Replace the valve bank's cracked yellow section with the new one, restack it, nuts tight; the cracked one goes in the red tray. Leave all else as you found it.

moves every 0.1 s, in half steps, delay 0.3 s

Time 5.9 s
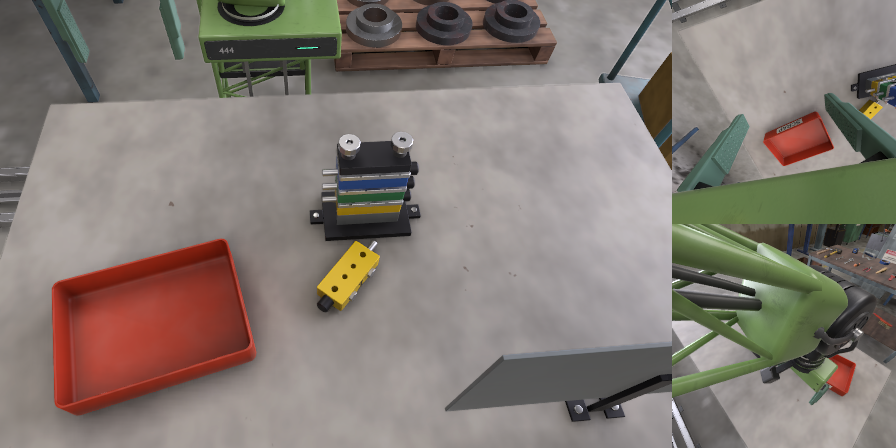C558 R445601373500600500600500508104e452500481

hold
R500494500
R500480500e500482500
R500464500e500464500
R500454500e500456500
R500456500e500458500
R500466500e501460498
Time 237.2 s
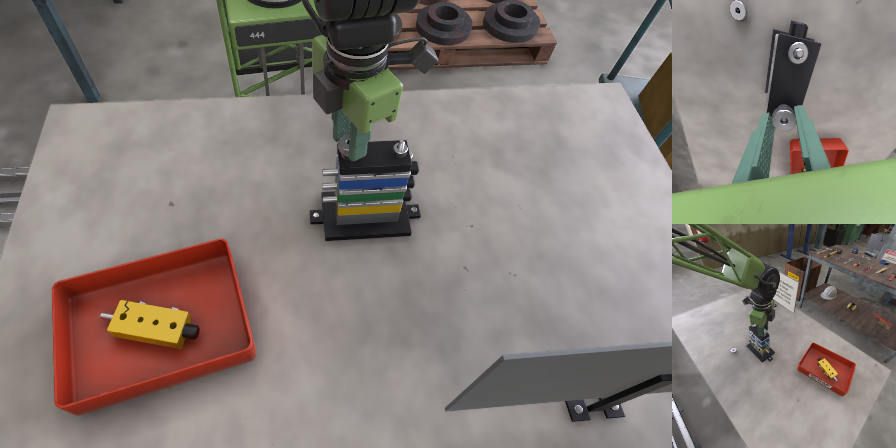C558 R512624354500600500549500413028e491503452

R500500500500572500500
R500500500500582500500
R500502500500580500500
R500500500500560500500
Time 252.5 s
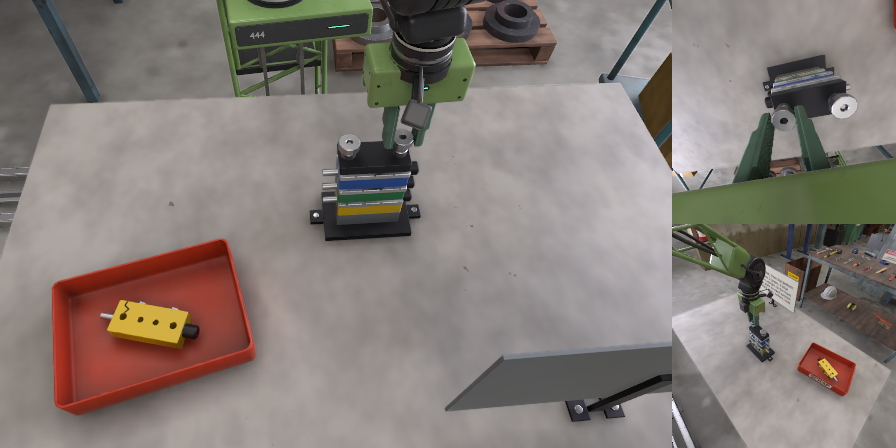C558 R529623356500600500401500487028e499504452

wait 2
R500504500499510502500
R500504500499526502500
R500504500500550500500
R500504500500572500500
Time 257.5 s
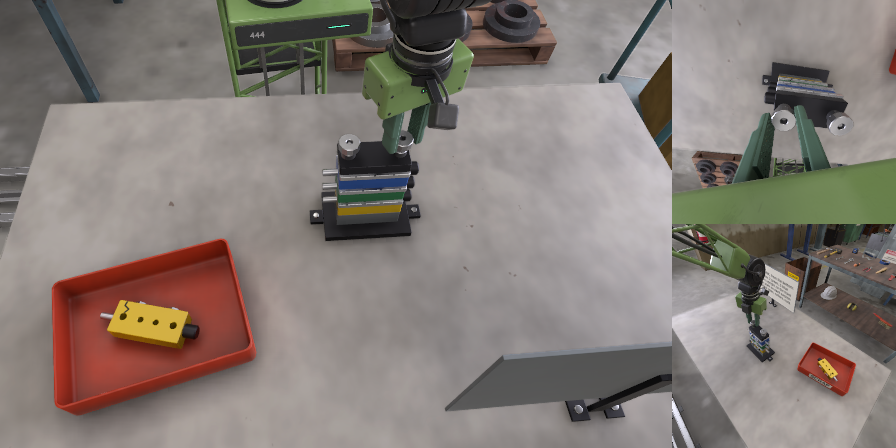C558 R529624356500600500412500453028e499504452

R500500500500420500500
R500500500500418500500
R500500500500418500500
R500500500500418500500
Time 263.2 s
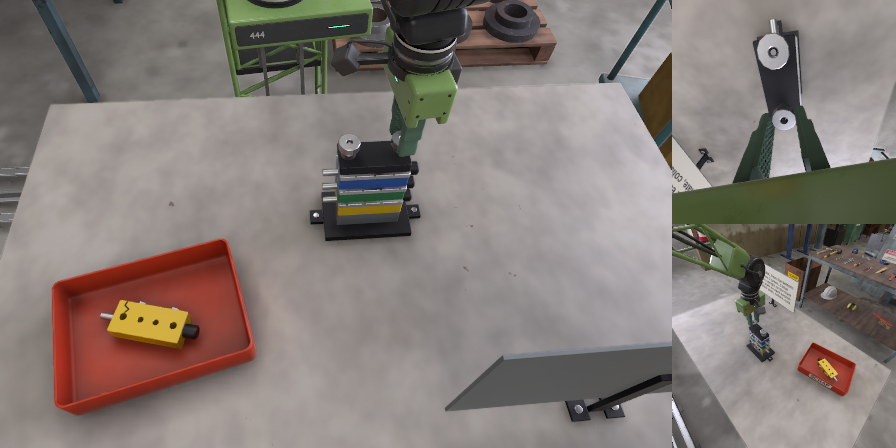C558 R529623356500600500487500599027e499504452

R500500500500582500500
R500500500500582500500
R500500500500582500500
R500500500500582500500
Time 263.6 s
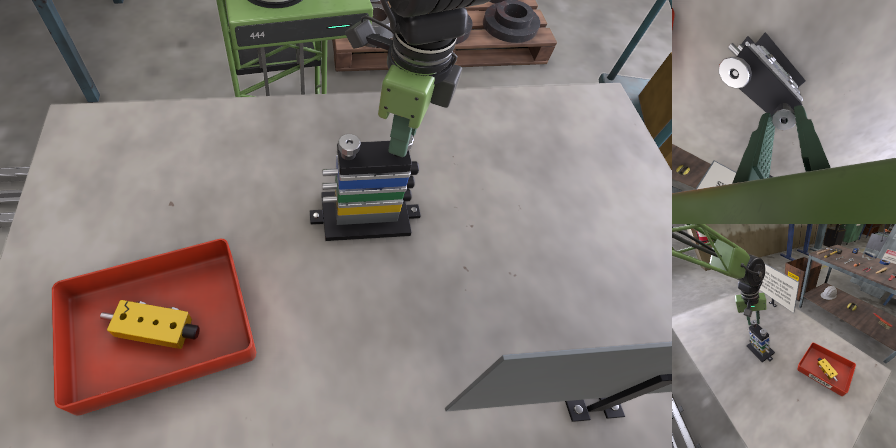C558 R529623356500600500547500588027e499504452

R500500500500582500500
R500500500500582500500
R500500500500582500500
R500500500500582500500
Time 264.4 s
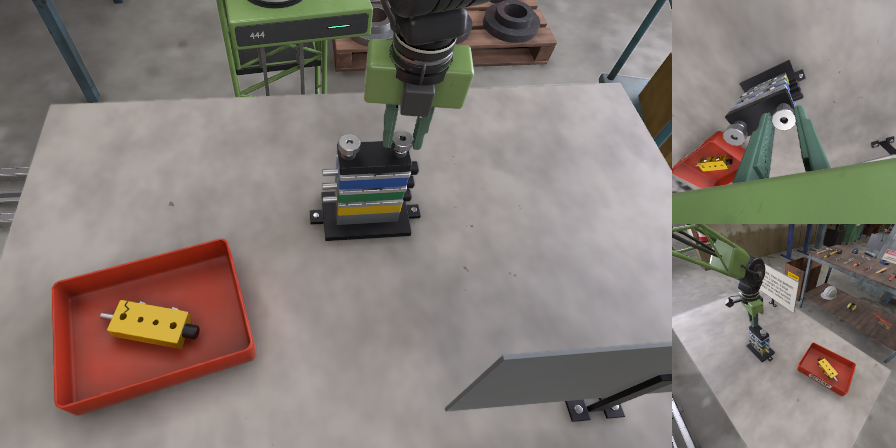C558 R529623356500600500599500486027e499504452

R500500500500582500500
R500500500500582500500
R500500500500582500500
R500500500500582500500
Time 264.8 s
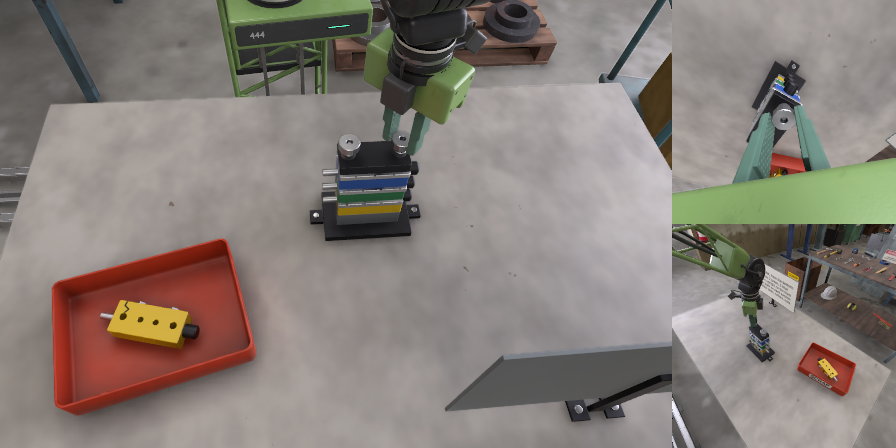C558 R529623356500600500572500431027e499504452

R500500500500582500500
R500500500500582500500
R500500500500582500500
R500500500500582500500
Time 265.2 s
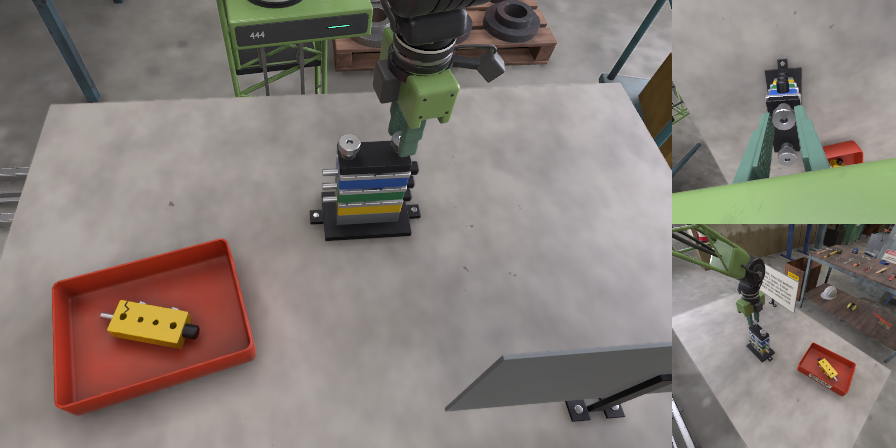C558 R529623356500600500519500402027e499504452

R500500500500582500500
R500500500500582500500
R500500500500582500500
R500500500500576500500
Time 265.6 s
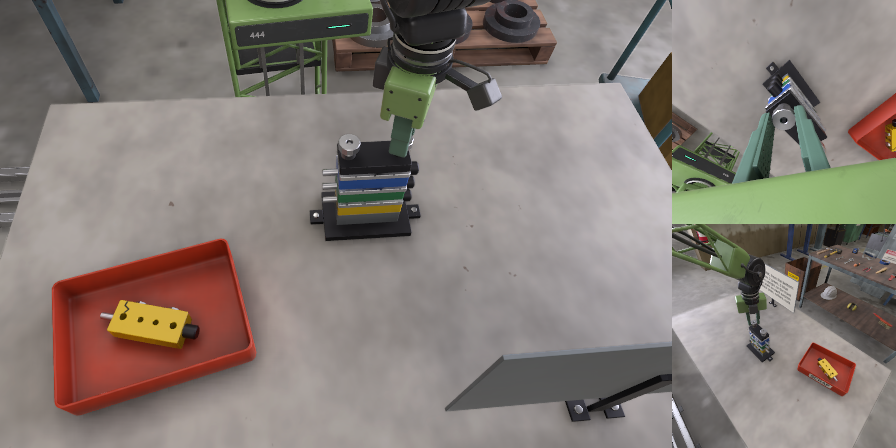C558 R529623356500600500459500409027e499504452

R500500500500548500500
hold
hold
hold
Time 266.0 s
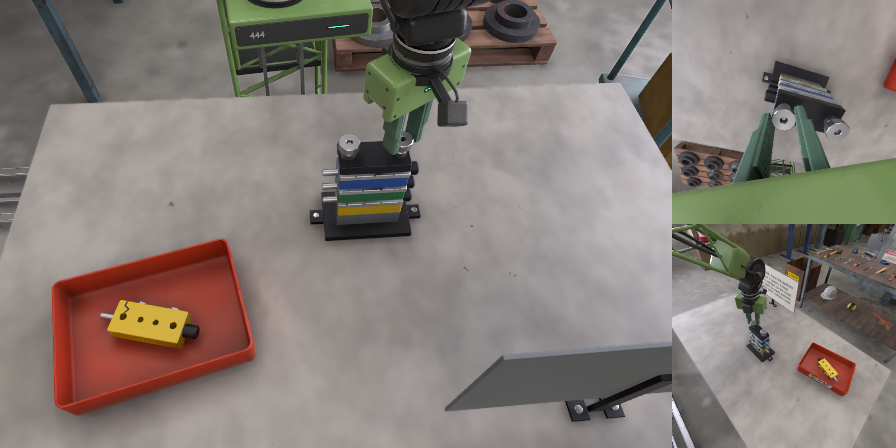C558 R529623356500600500415500448027e499504452

R500500500500488500510
R500500500500474500509
R500500500500450500500
R500500500500428500500
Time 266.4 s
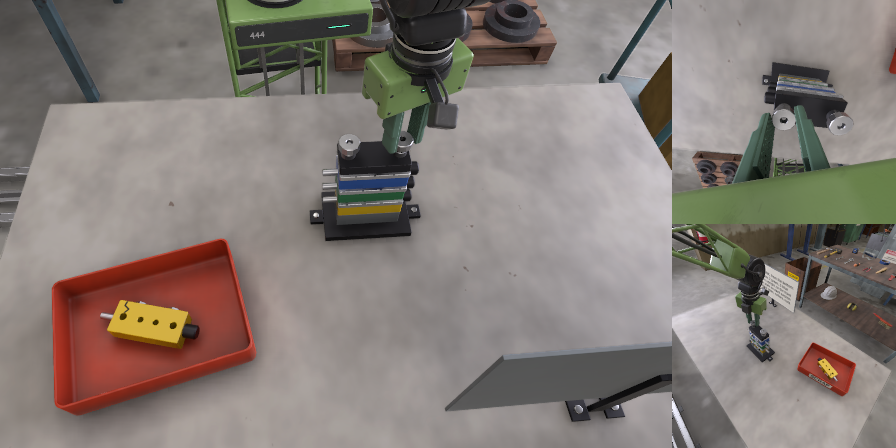C558 R529623356500600500411500454027e499504452

R500500500500420500500
R500500500500418500500
R500500500500418500500
R500500500500418500500
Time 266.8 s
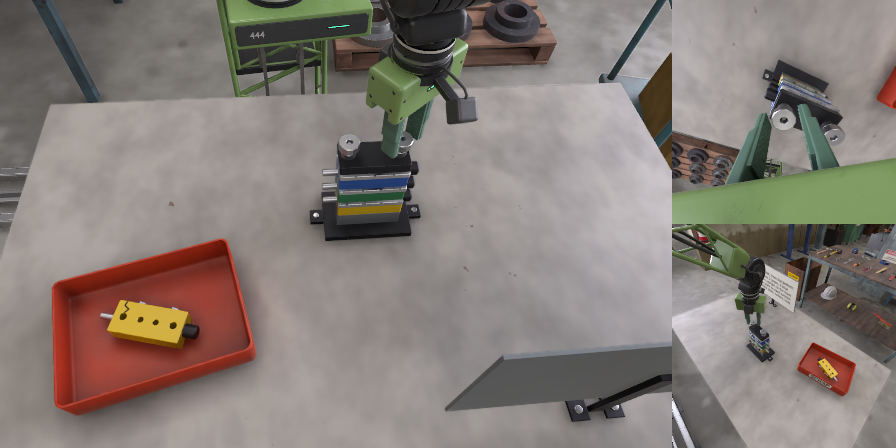C558 R529623356500600500432500426036e499504452

R500500500500418500500
R500500500500418500500
R500500500500418500500
R500500500500418500500
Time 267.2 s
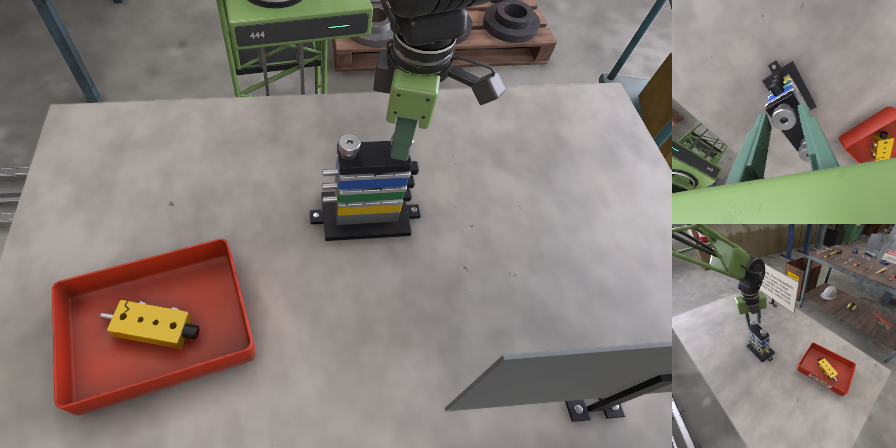C558 R529623356500600500487500401036e499504452

R500500500500418500500
R500500500500418500500
R500500500500418500500
R500500500500418500500
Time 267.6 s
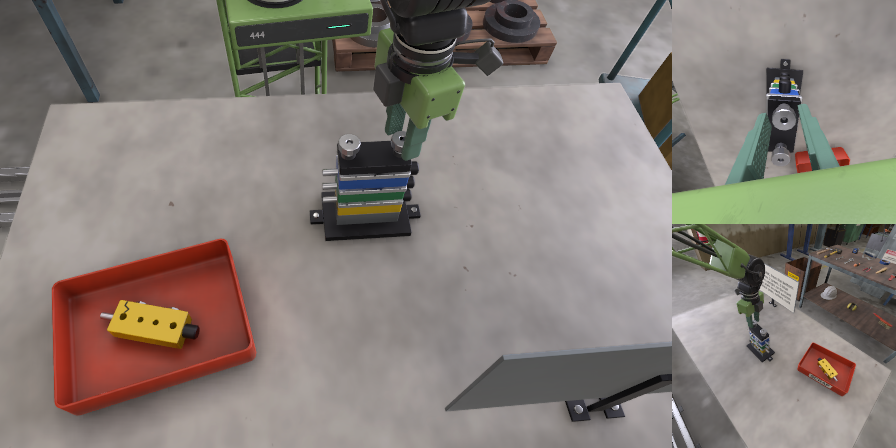C558 R529623356500600500547500412036e499504452

R500500500500418500500
R500500500500418500500
R500500500500420500500
R500500500500420500500
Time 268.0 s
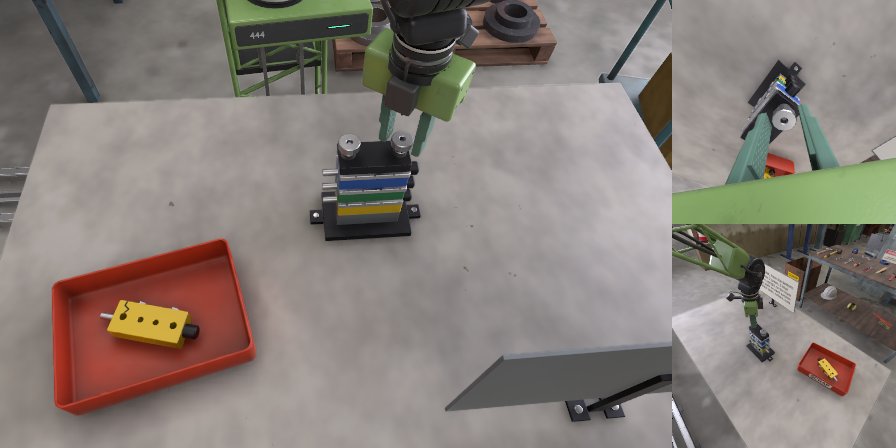C558 R529623356500600500589500455036e499504452

R500500500500418500500
R500500500500418500500
R500500500500418500500
R500500500500418500500
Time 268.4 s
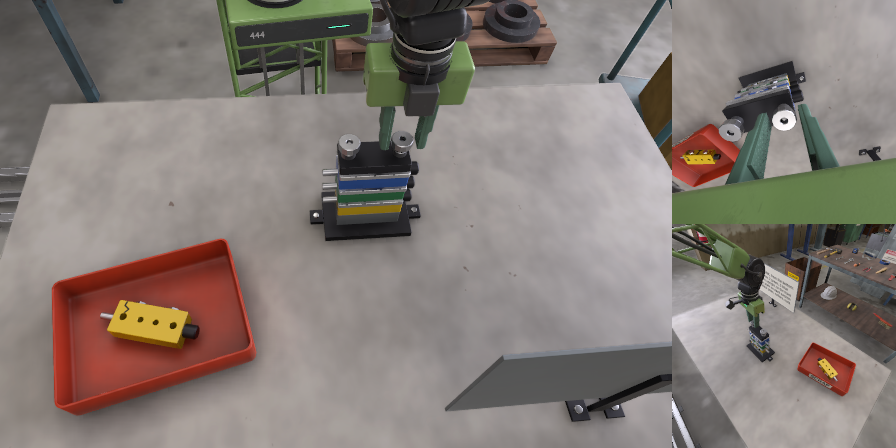C558 R529623356500600500599500514036e499504452

R500500500500418500500
R500500500500418500500
R500500500500418500500
R500500500500418500500
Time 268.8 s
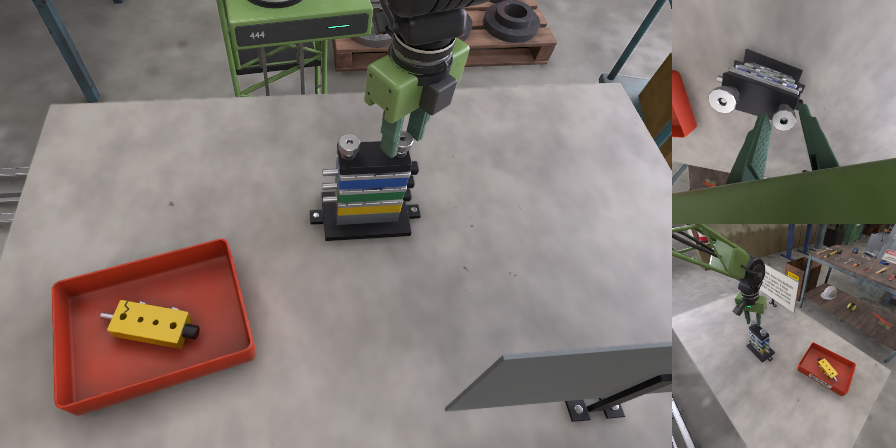C558 R529623356500600500573500569036e499504452

R500500500499418502500
R500500500499418502500
R500500500500418500500
R498500499500418500500
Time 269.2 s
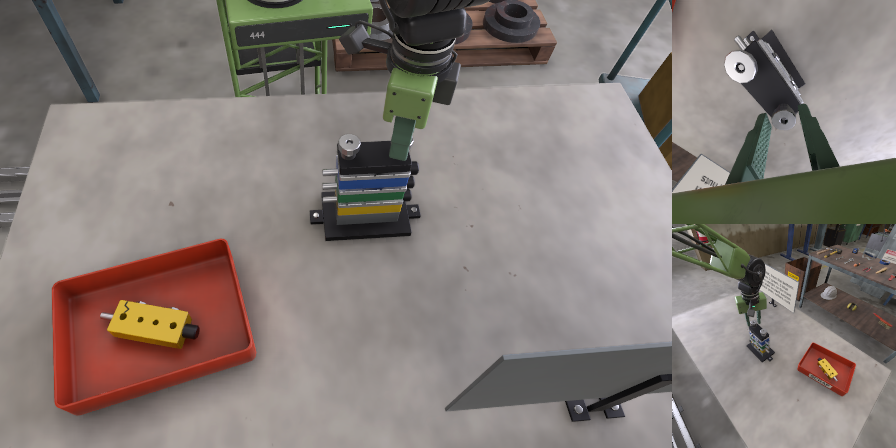C558 R529623356500600500520500598036e499504452

R500500500500418500500
R502500501500418500500
R500500500500418500500
R498500499500418500500
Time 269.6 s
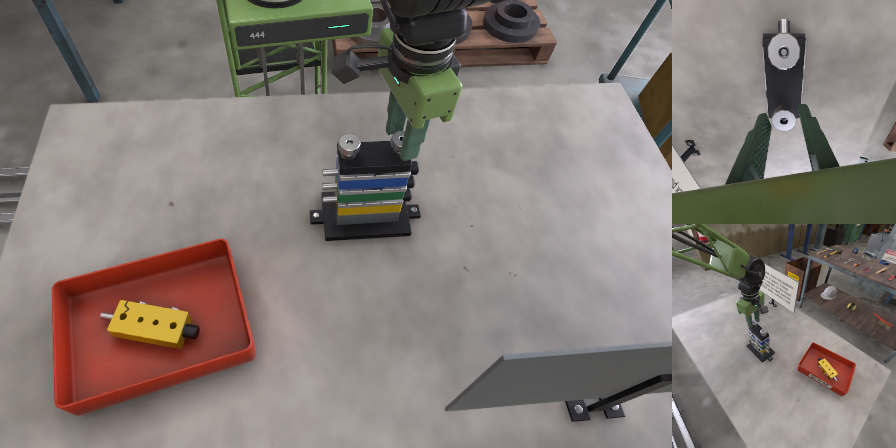C558 R529623356500600500460500591036e499504452

R500500500500418500500
R500500500500418500500
R500500500500418500500
R500500500500424500500
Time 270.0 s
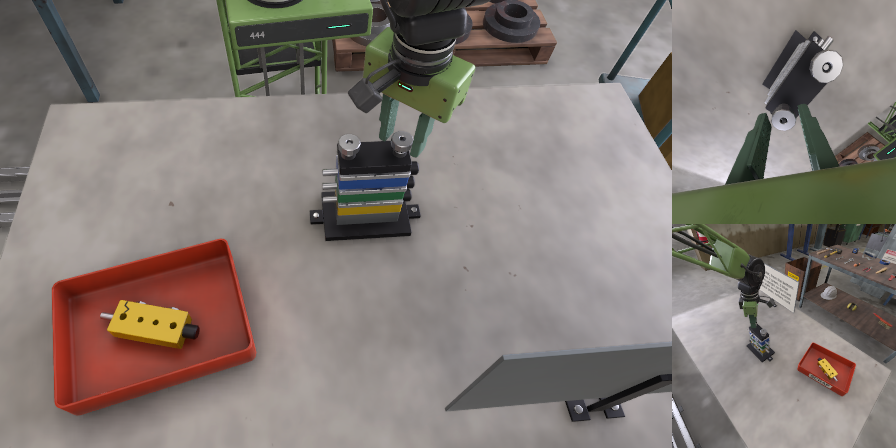C558 R529623356500600500414500551036e499504452

R500500500500452500500
hold
hold
hold
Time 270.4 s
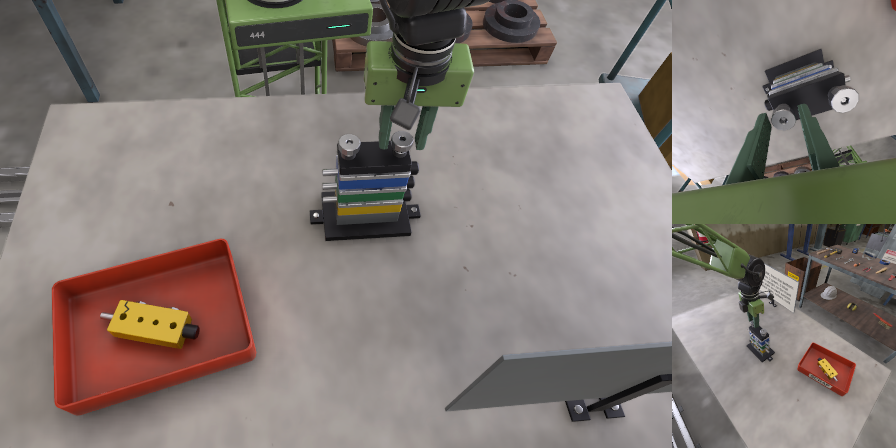C558 R529623356500600500400500494036e499504452

R500500500500512500488
R500500500500528500500
R502500501500550500500
R500500500500570500500
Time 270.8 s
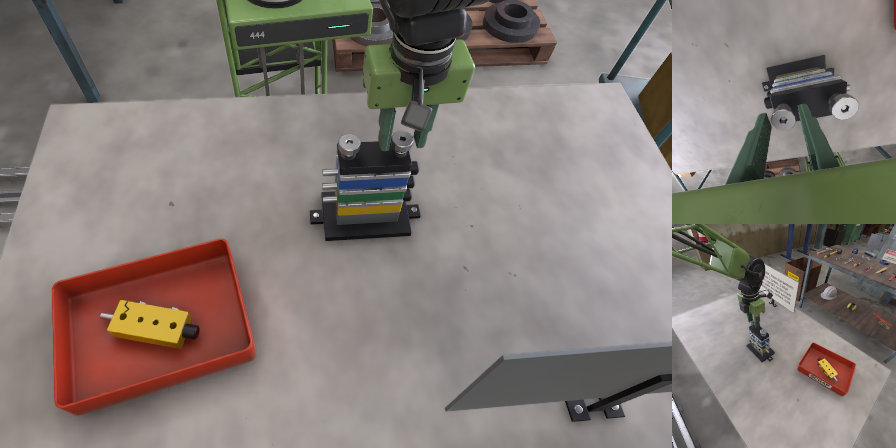C558 R529623356500600500401500486036e499504452

R500500500500580500500
R500500500500582500500
R500500500500582500500
R500500500500582500500
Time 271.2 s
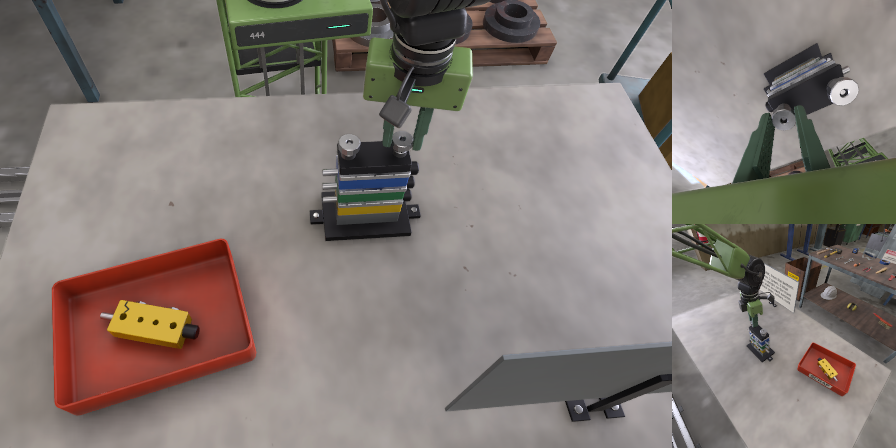C558 R529624356500600500402500521027e499504452

R500500500500582500500
R500500500500582500500
R500500500500582500500
R500500500500582500500
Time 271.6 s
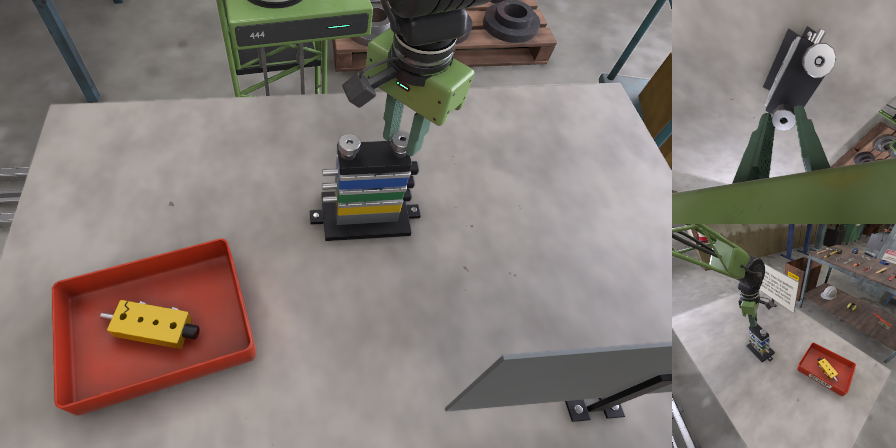C558 R529624356500600500432500574027e499504452

R500500500500582500500
R500500500500582500500
R500500500500582500500
R500500500500582500500
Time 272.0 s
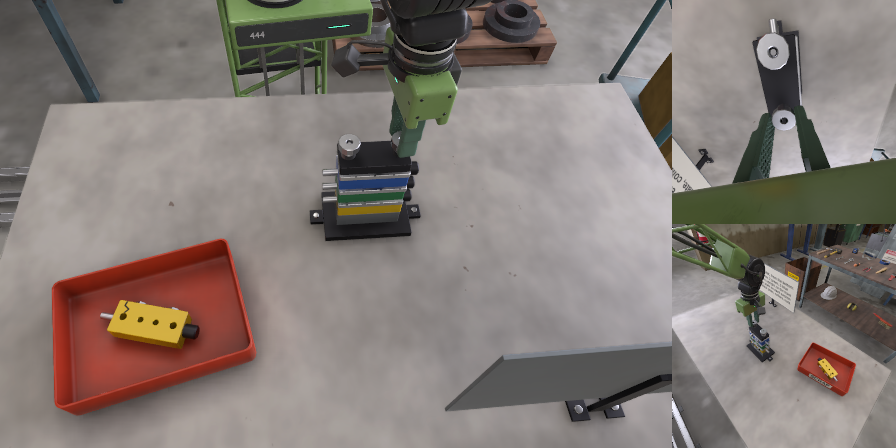C558 R529624356500600500487500599027e499504452

R500500500500582500500
R500500500500582500500
R500500500500582500500
R500500500500584500500
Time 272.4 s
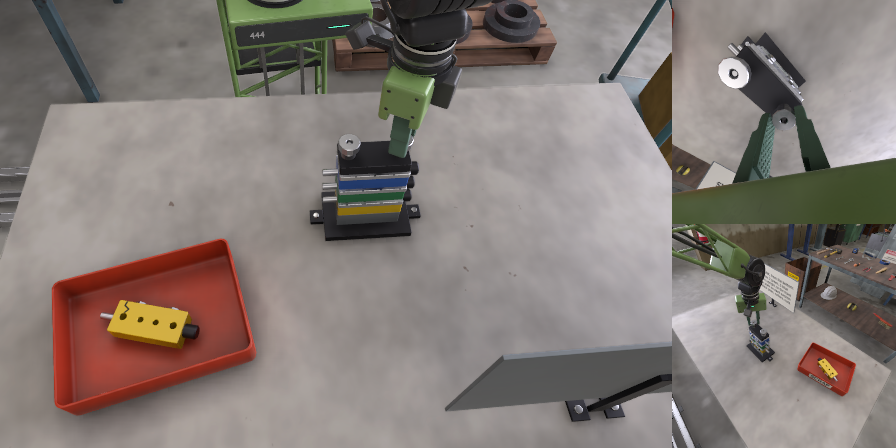C558 R529624356500600500547500588027e499504452

R500500500500584500500
R500500500500582500500
R500500500500582500500
R500500500500582500500
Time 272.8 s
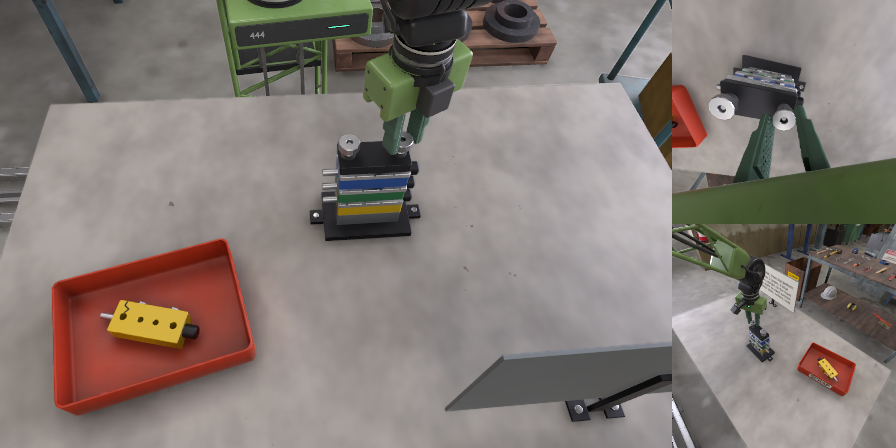C558 R529624356500600500589500545027e499504452

R500500500500582500500
R500500500500582500500
R500500500500582500500
R500500500500582500500
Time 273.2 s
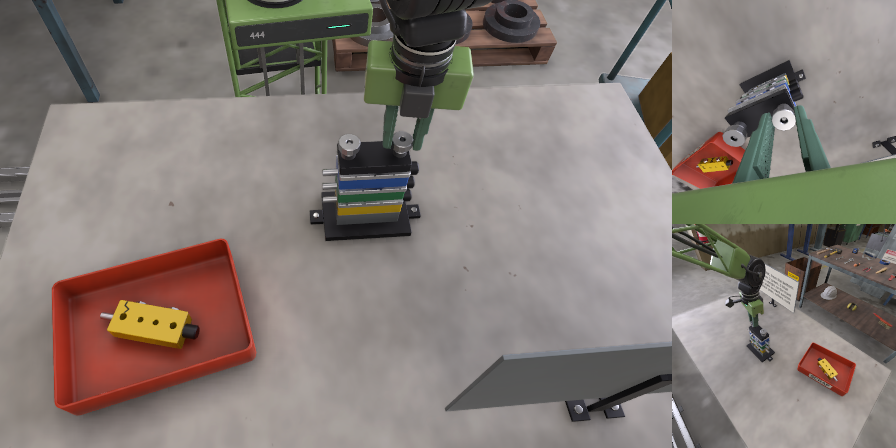C558 R529624356500600500599500485027e499504452

R500500500500582500500
R500500500500582500500
R500500500500582500500
R500500500500582500500
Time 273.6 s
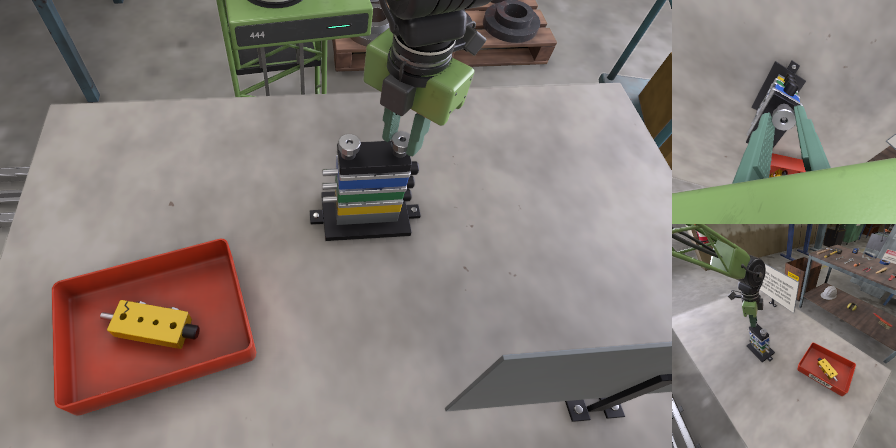C558 R529624356500600500572500431027e499504452

R500500500500582500500
R500500500500582500500
R500500500500582500500
R500500500500582500500
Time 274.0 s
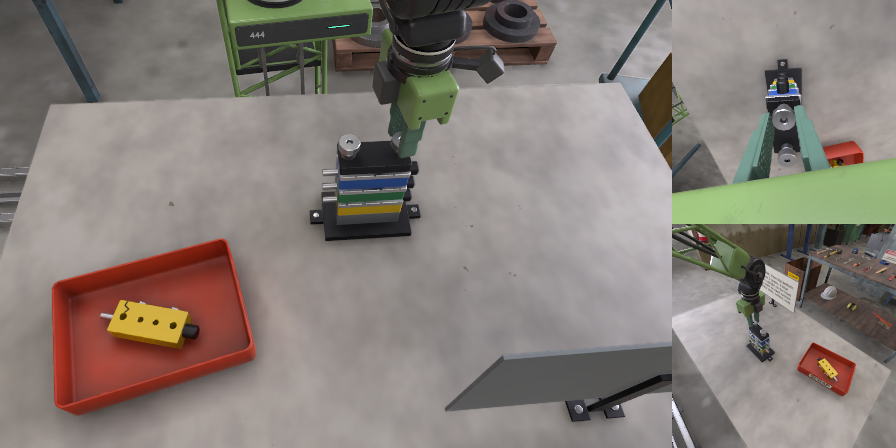C558 R529624356500600500519500402027e499504452

R500500500500582500500
R500500500500582500500
R500500500500582500500
R500500500500576500500
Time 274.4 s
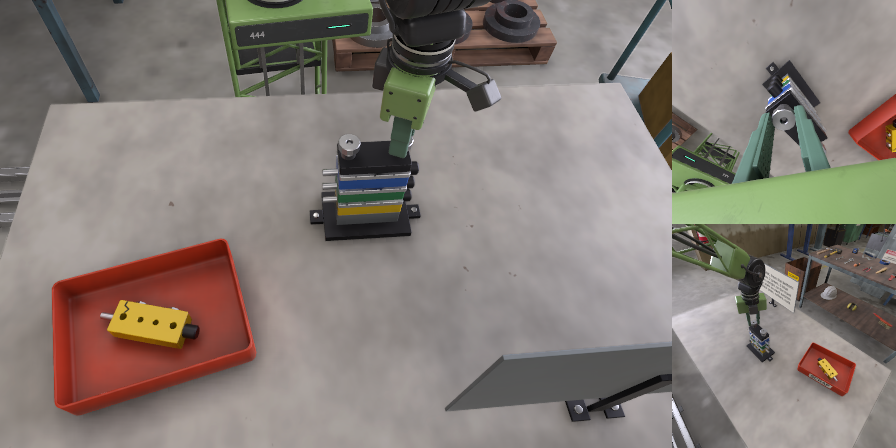C558 R529624356500600500459500409027e499504452

R500500500500548500500
hold
hold
hold
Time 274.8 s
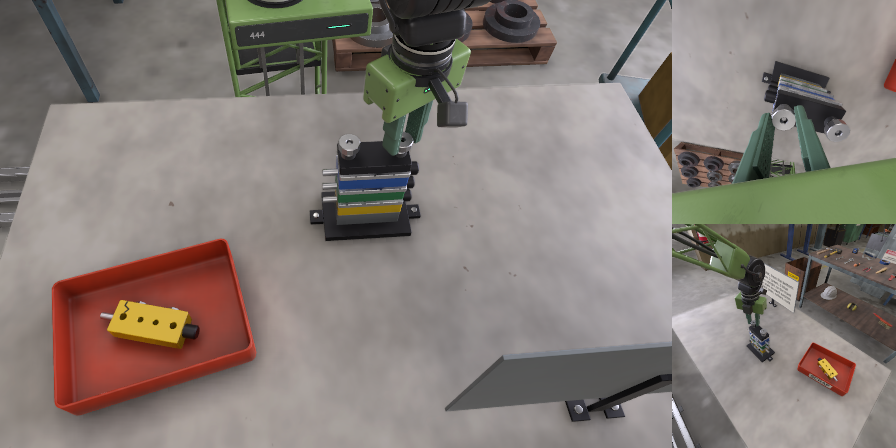C558 R529624356500600500415500448027e499504452

R500500500500488500509
R500500500500474500500
R500500500500450500500
R500500500500430500500
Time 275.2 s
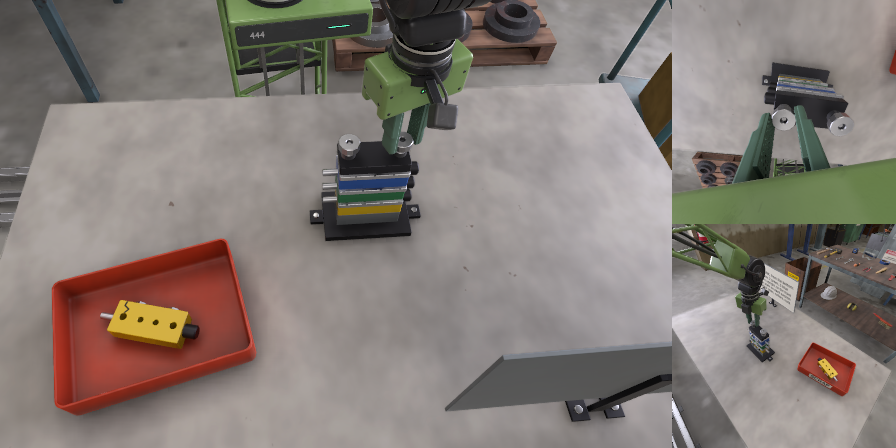C558 R529624356500600500411500454027e499504452

R500500500500420500500
R500500500500418500500
R500500500500418500500
R500500500500418500500
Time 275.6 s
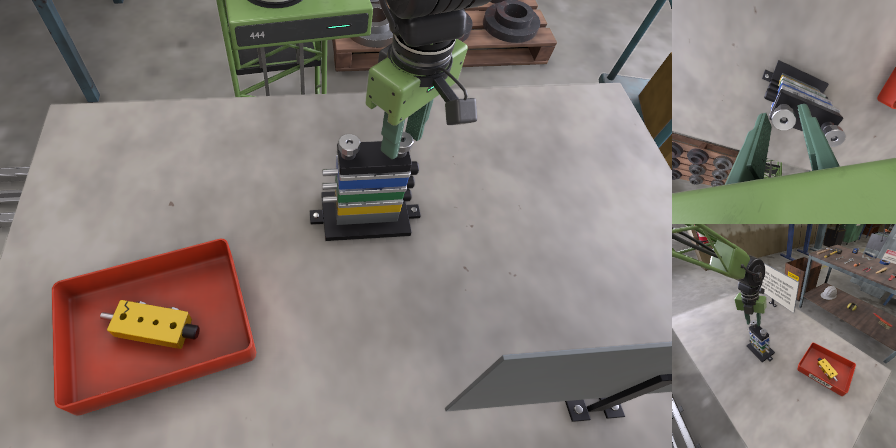C558 R529624356500600500432500427036e499504452

R500500500500418500500
R500500500500418500500
R500500500500418500500
R500500500500418500500
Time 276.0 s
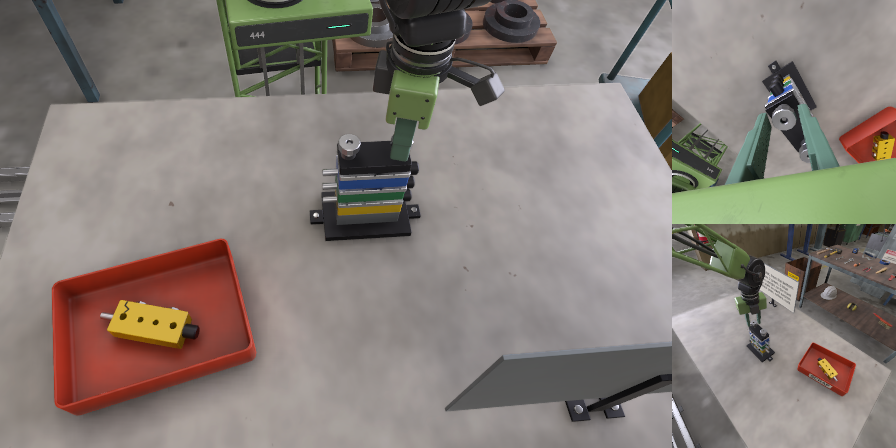C558 R529624356500600500487500401036e499504452

R500500500500418500500
R500500500500418500500
R500500500500418500500
R500500500500418500500
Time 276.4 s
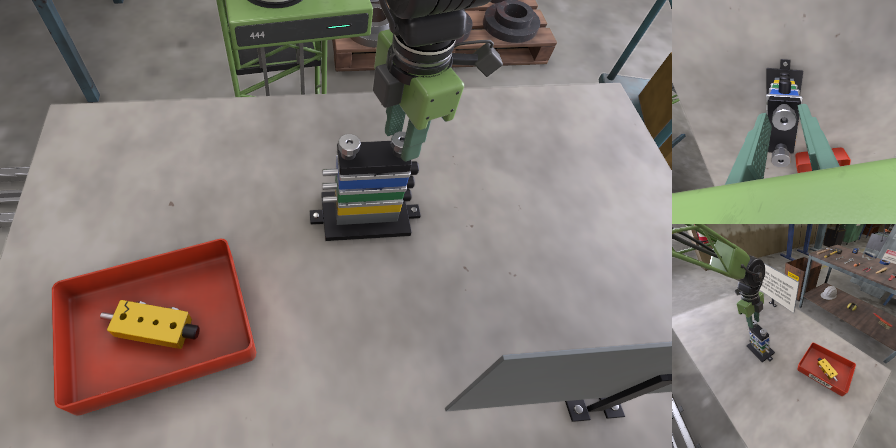C558 R529624356500600500546500411036e499504452

R500500500500418500500
R500500500500418500500
R500500500500418500500
R500500500500418500500
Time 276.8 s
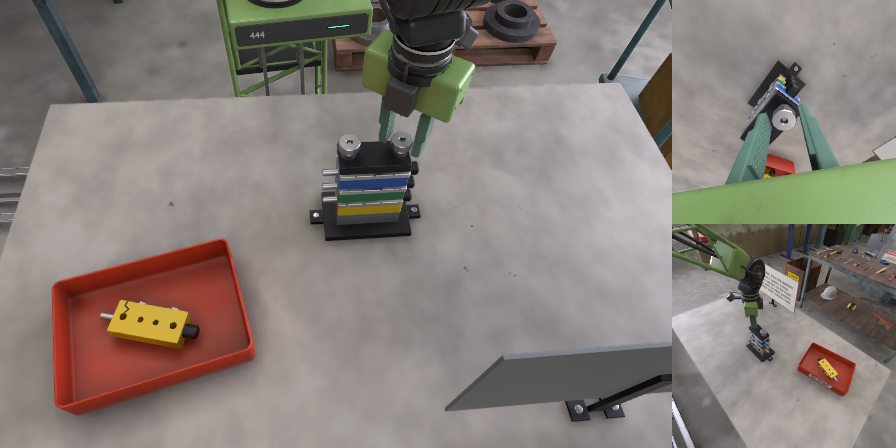C558 R529624356500600500589500455036e499504452

R500500500500418500500
R500500500500418500500
R500500500500418500500
R500500500500418500500
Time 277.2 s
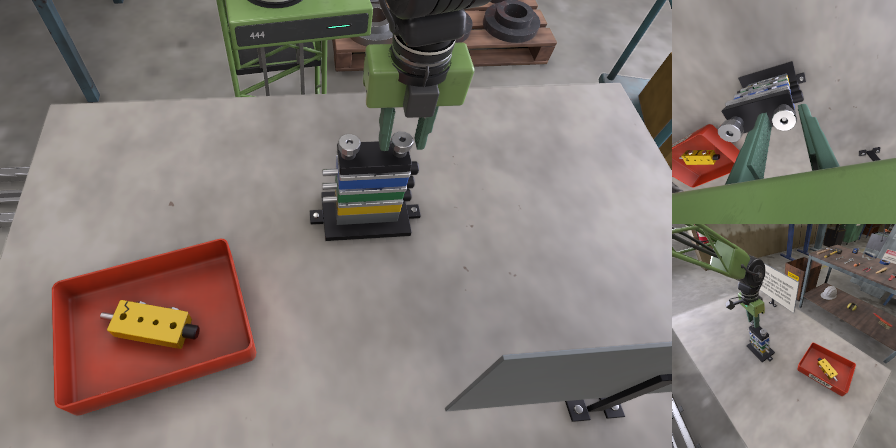C558 R529624356500600500599500514036e499504452

R500500500500418500500
R500500500500418500500
R500500500500418500500
R500500500500418500500
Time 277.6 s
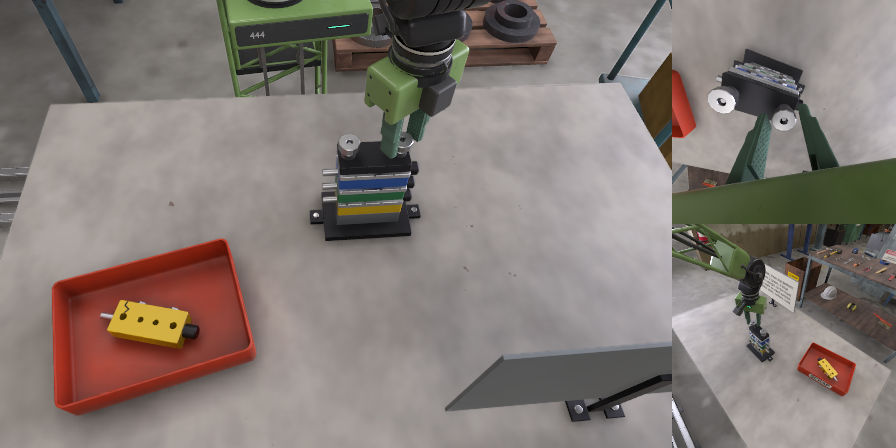C558 R529624356500600500573500569036e499504452

R500500500500418500500
R500500500500418500500
R500500500500418500500
R500500500500420500500
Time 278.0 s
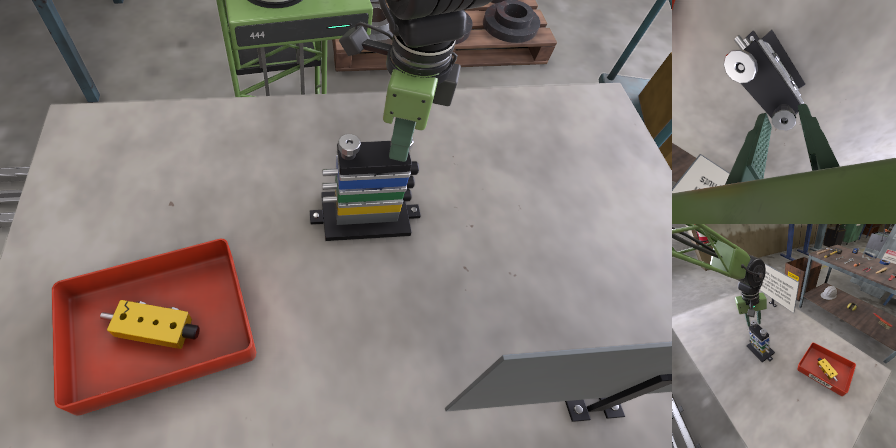C558 R529624356500600500519500598036e499504452

R500500500500420500500
R500500500500418500500
R500500500500418500500
R500500500500418500500
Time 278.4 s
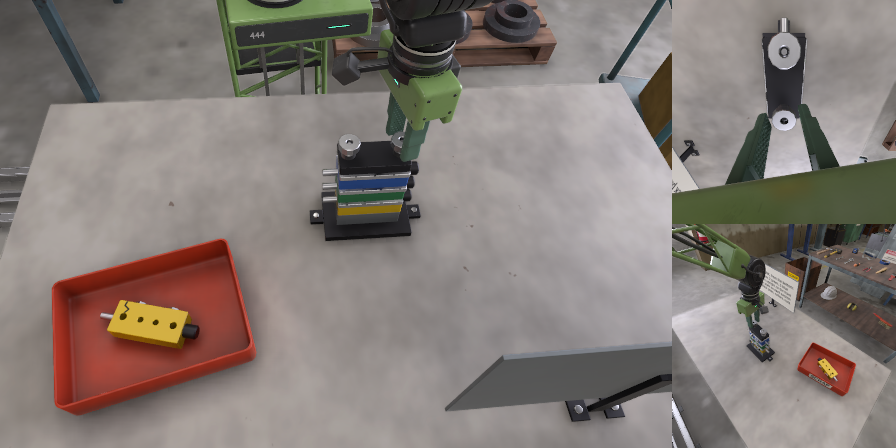C558 R529624356500600500460500592036e499504452

R500500500500418500500
R500500500500418500500
R500500500500418500500
R500500500500424500500
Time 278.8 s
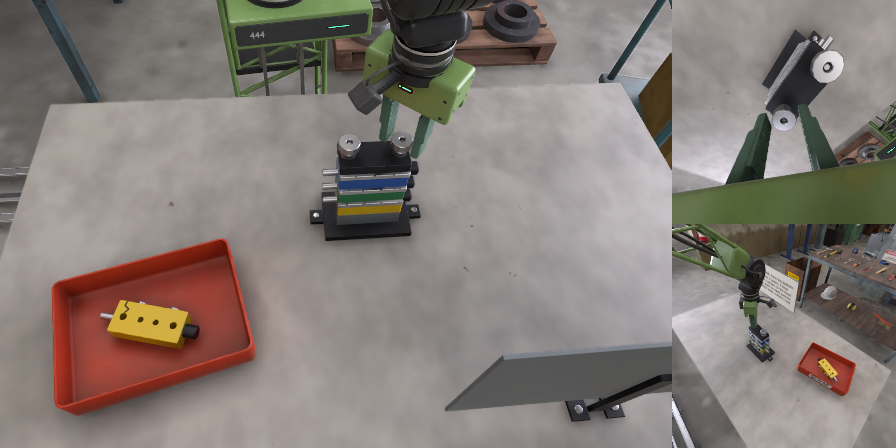C558 R529624356500600500414500552036e499504452

R500500500500452500500
hold
hold
hold
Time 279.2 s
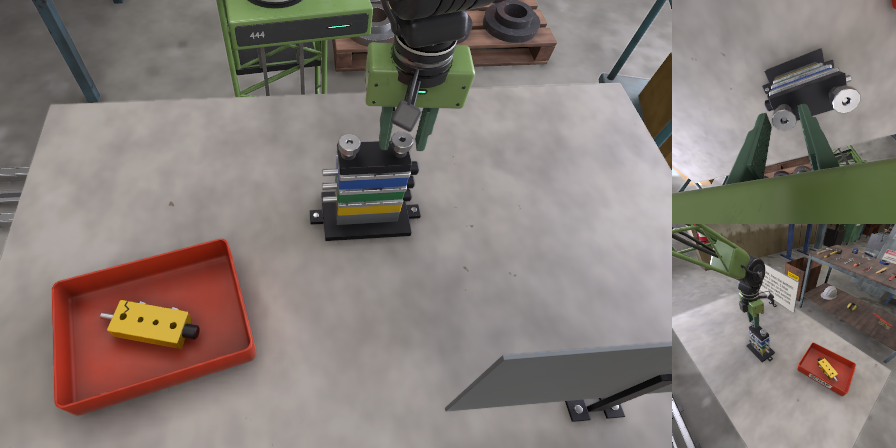C558 R529624356500600500400500494036e499504452

R500500500500512500488
R500500500501526498500
R500500500500550500500
R500500500500570500500
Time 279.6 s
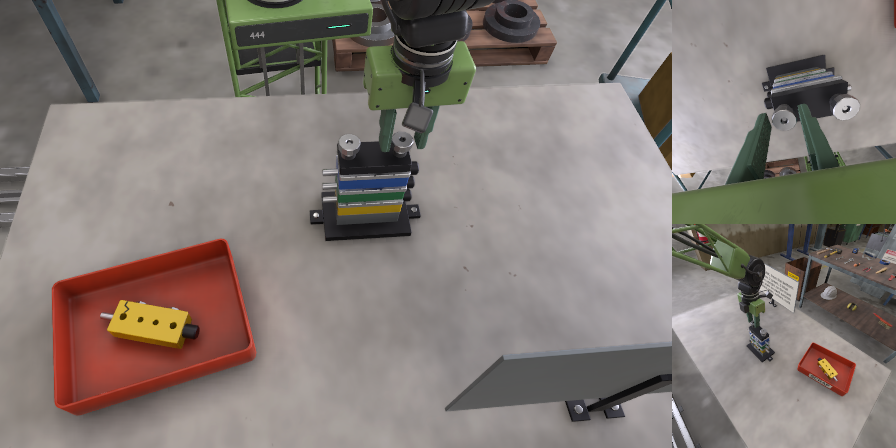C558 R529624356500600500401500487036e499504452

R500500500500580500500
R500500500500582500500
R500500500500582500500
R500500500500582500500
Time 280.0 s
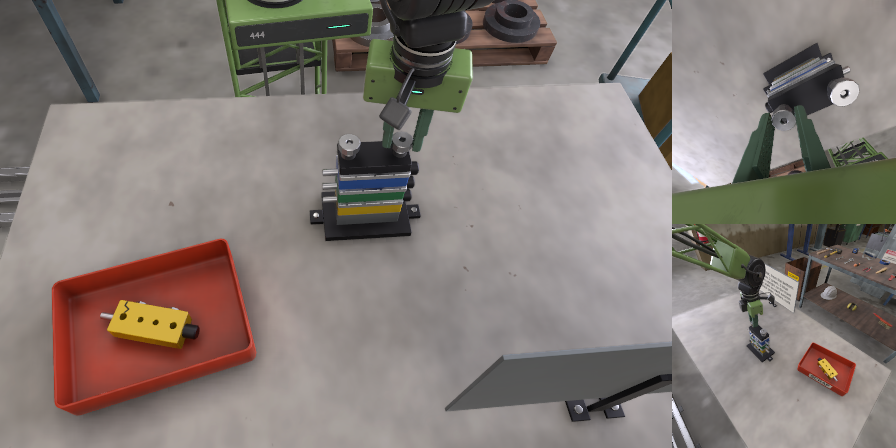C558 R529624356500600500402500521028e499504452

R500500500500582500500
R500500500500582500500
R500500500500582500500
R500500500500582500500
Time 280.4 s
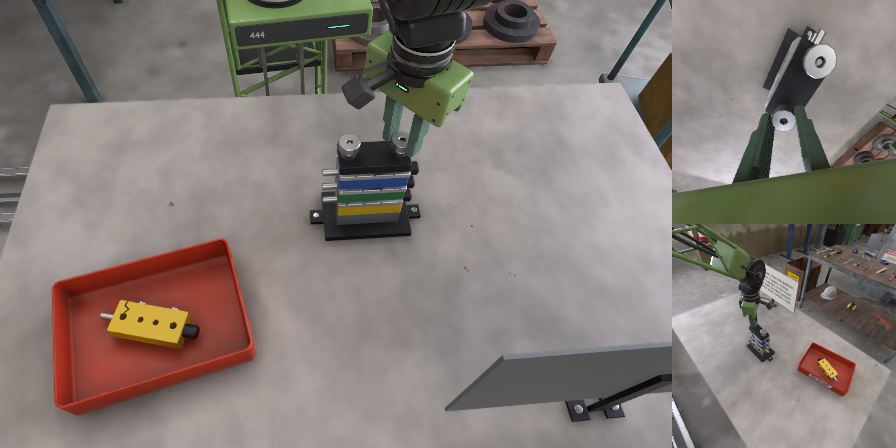C558 R529624356500600500432500574027e499504452

R500500500500582500500
R500500500500582500500
R500500500500582500500
R500500500500582500500
